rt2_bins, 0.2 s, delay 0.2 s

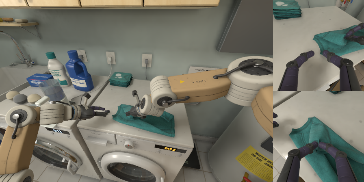R 523 -7 59, 60 27 -75, 40 -92 -1, 0, tips 0 -9 145, 0 7 144. L 530 143 70, 60 -56 -57, -62 -78 12, 21, tips 0 19 146, 0 -19 147. Base. Head -3 36. Camera 114 -3 492, 81 -4 -58, -5 -100 0

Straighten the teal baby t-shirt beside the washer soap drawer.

0 128 127 129 128 128 128 255 128 128 128 128 128 128 128 128 128 128 128 128 213 128 128 128 128 128 128 128 128 128 128 128
